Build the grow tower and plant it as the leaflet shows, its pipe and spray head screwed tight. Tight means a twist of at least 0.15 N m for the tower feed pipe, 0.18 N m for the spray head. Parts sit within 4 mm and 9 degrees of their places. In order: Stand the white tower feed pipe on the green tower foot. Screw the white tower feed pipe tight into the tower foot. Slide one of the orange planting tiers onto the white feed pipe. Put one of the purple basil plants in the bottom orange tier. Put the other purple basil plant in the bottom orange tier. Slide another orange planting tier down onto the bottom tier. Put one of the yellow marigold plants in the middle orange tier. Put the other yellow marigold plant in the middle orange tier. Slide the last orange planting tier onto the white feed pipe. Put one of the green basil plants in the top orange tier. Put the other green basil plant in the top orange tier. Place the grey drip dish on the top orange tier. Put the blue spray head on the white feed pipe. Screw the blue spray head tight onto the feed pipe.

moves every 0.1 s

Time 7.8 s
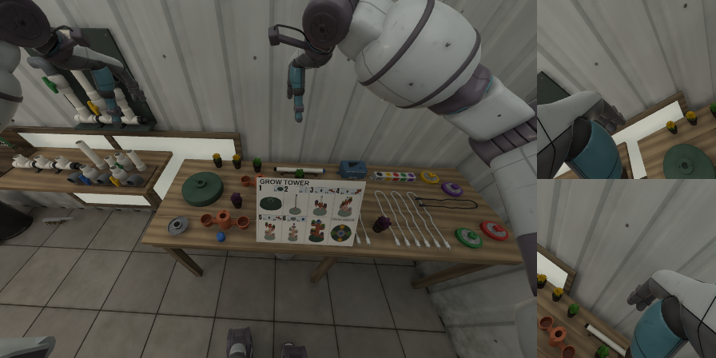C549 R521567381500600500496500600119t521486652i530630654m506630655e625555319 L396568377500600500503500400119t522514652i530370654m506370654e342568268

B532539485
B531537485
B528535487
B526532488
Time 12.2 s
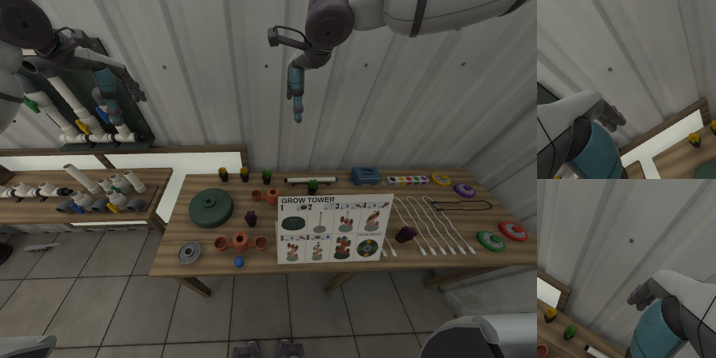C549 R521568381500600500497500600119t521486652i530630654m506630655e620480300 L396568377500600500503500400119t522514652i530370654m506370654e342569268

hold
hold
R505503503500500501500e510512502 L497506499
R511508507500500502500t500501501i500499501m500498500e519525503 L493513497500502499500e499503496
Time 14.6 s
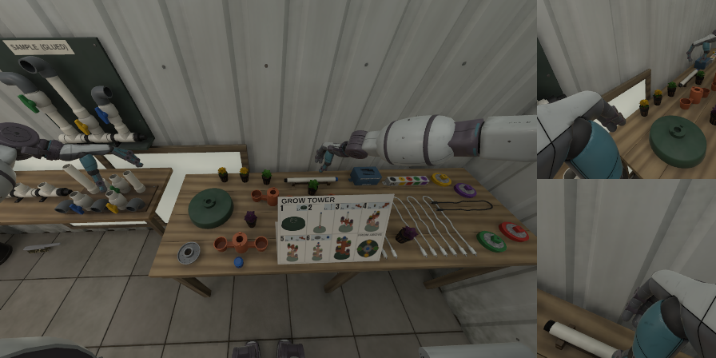C549 R567663410476597498497501600047t521524653i530591654m506592654e639547307 L361628363537591480452500412119t522514652i530370654m506370654e336580242

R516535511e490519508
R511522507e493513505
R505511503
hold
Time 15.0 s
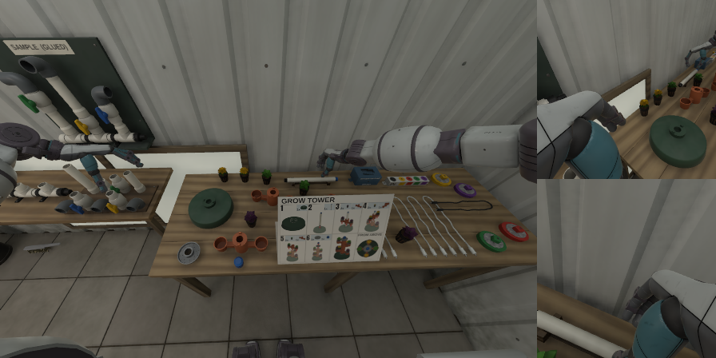C549 R572673414475597499497500600048t521524653i530592654m506592654e635553310 L361628364537591480452500412119t522514652i530370654m506370654e337580242

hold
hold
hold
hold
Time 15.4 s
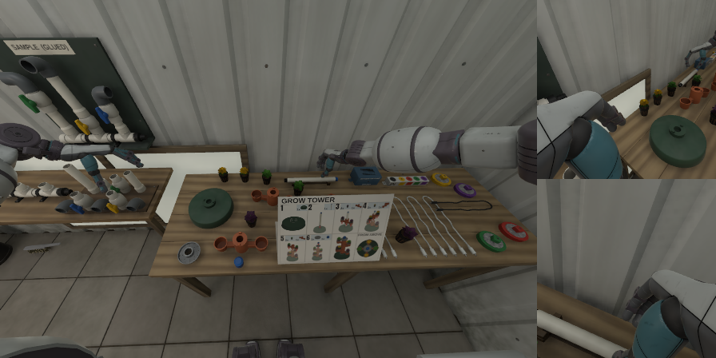C549 R572674414476597499497500600048t521524653i530592654m506592654e636553310 L361629364537591480452500412119t522514652i530370654m506370654e337580242

hold
R500505500
R501512499
R502524498
R503531499t500502500i500499500m500499500
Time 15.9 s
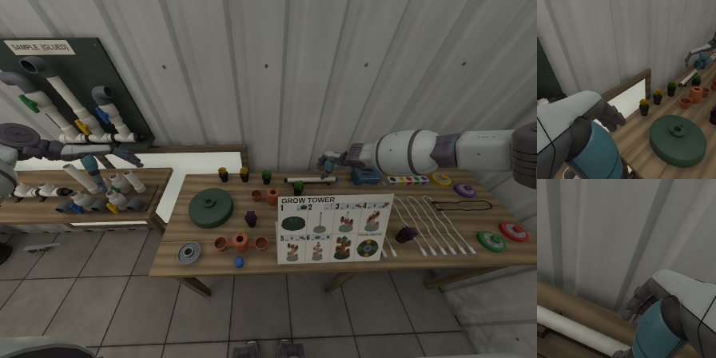C549 R573678414476597499497500600048t521524653i530592654m506592654e635556310 L361629364537591480453500412119t522514652i530370654m506370654e337580242

R502533499t500505500i500496500m500495500
R502528499t500509500i500492500m500492500
R500518500t500511500i500490500m500490500
R500510500t500511500i500489500m500489500
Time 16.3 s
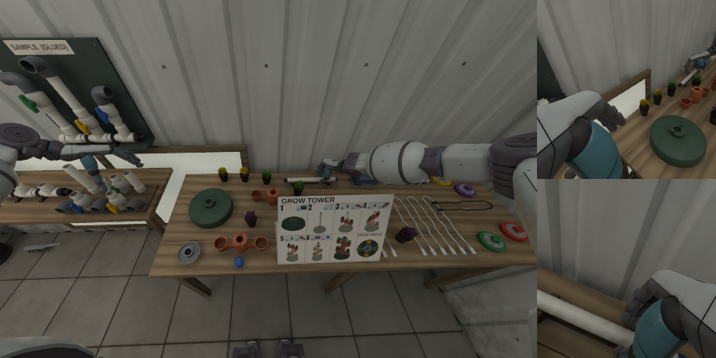C549 R573690413476597499497501600032t521532653i530584654m506584654e632565311 L361628363537591480453500412119t522514652i530370654m506370654e336580242

R500504501t500510500i500489500m500489500
Rt500500499i500499500m500499500
Rt501511496i500495497m500498498
Rt502523492i500488495m500495496
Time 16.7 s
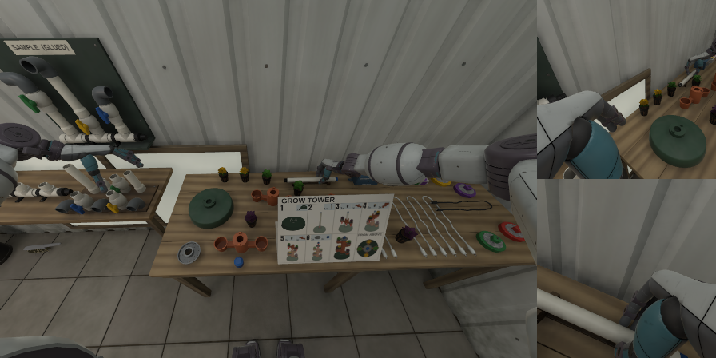C549 R573690414476597499497500600022t522536653i530579654m506579654e632566311 L361629364537591480452500412119t522514652i530370654m506370654e337580242

Rt503528490i500484494m500492496
Rt502526491
Ri499482494m501491497
hold
R500499500
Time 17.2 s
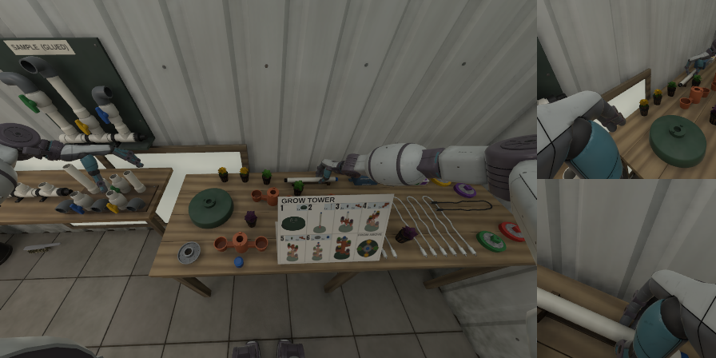C549 R573690414476597499497500600020t522539652i529578654m506579654e632566311 L361629364537591480453500412119t522514652i530370654m506370654e337580242

R500497500
R500491500e503491500
R500482500e505485500
R500472500e507478498
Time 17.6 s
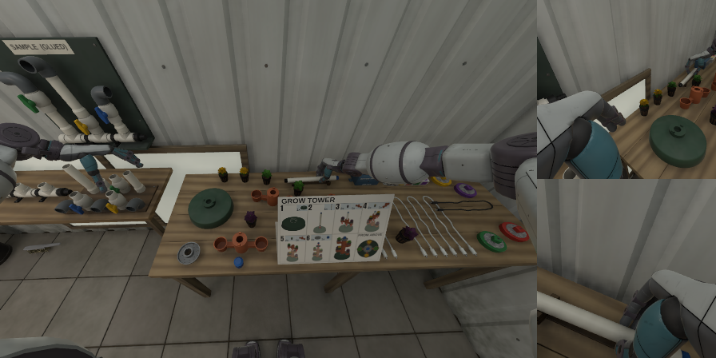C549 R573687413476597499497500600019t521539652i529578654m506579654e633563310 L361628363537591480453500412119t522514652i530370654m506370654e336580242

R500465500e508474497
R500463500e508472497
R500467499e509479495
R499475499e508489493
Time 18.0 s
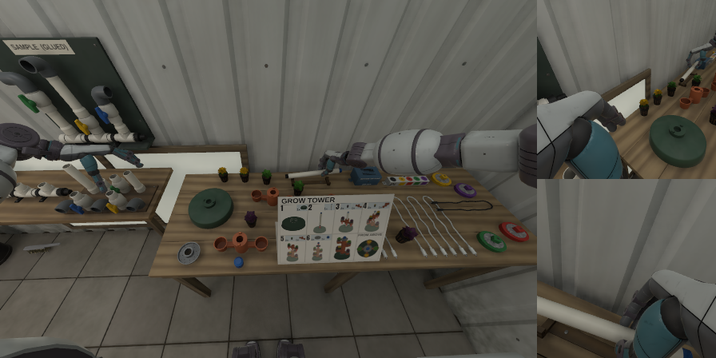C549 R573673413476597499497500600019t521539652i529578654m506579654e637554308 L361628363537591480452500412119t522514652i530370654m506370654e337580242

R500483500e506495494
R500493500
hold
hold
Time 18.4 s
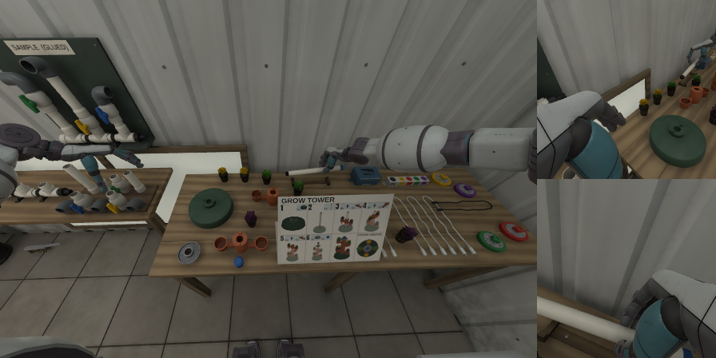C549 R573670413476597499497500600019t521539652i529578654m506579654e639553307 L361629363537591480452500412119t522514652i530370654m506370654e337580242

R500498501
hold
R500496500
R500489500
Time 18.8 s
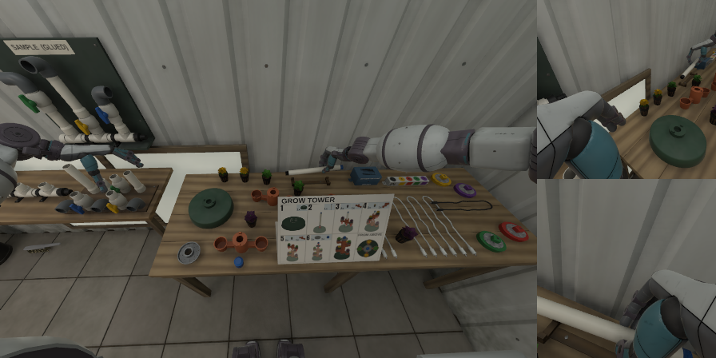C549 R573669413476597499497500600019t521539652i529578654m506579654e639552307 L361629363537591480453500412119t522514652i530370654m506370654e337580242

R498476500500497498500e506489495
R496463499500493496500e508482494
R492456497501489493500e505475496
R485457495501486491500e500471500
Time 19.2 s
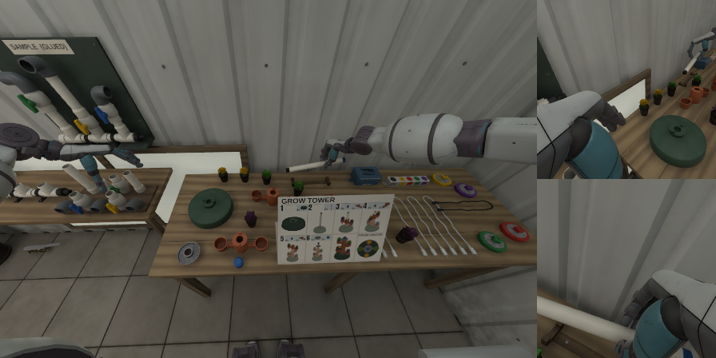C549 R572656413481598498489500599019t521539652i529578654m506579654e641546304 L361628363537591480453500412119t522514652i530370654m506370654e336580242

R476462493502484489500m500490496e494472505
R469471491502484489500e492479508
R463476489503484489500e494491506
R460478488503484490500e492495508
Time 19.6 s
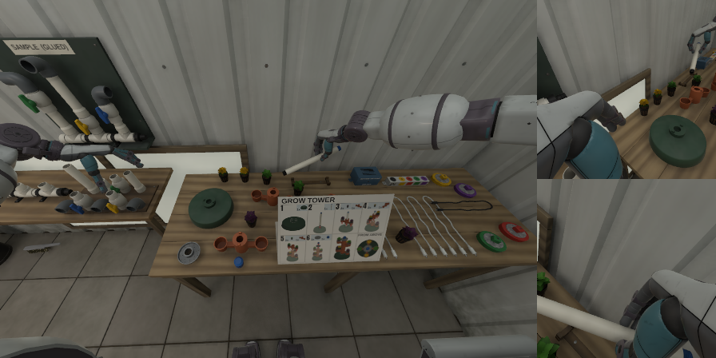C549 R562644410497600499468499595019t521539652i529577654m506579654e639538307 L361629363537591480453500412119t522514652i530370654m506370654e337580242

R458478487504483490500e489491510
R458478486505483490500e486485512
R457479485505484490500e485484512
R457480486505484491500e483485513
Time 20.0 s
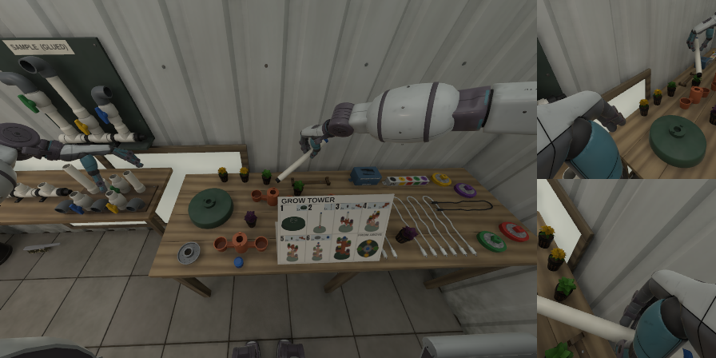C549 R545635404510599507447499585019t522539652i529577654m506579654e634533311 L361628363537591480452500412119t522514652i530370654m506370654e336580242

R458480486506484491500e483485513
R459481485507484492500e483485512
R459480485507484492500
R458479485508484493500
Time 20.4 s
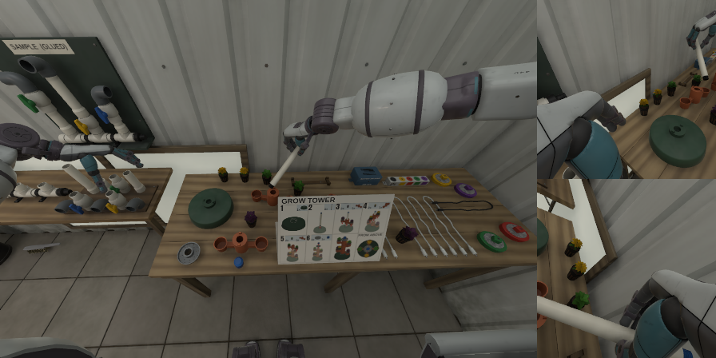C549 R529627399519596520429500571019t522539652i529577654m506579654e628527316 L361628363537591480452500412119t522514652i530370654m506370654e337580242

R458480485508484493500
R459482485508484493500e481487511
R459480486509483494500e480484510
R460480485509483495500e481486509
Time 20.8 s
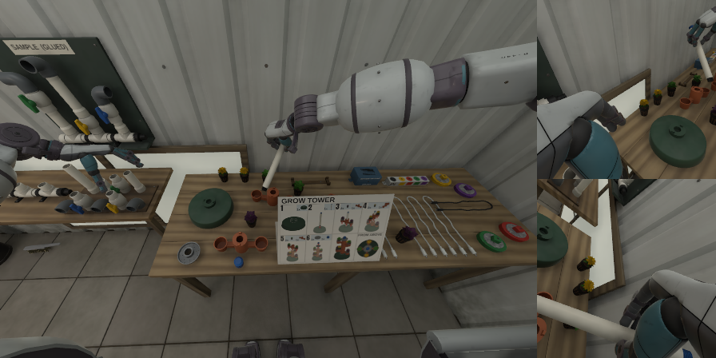C549 R513619394522591536415500553019t522539652i529577654m506579654e620523320 L361628364537591480452500412119t522514652i530370654m506370654e337580242

R460481484510484495500e482489509
R461481484510484496500
R461480485510484496500
R461480485510484497500
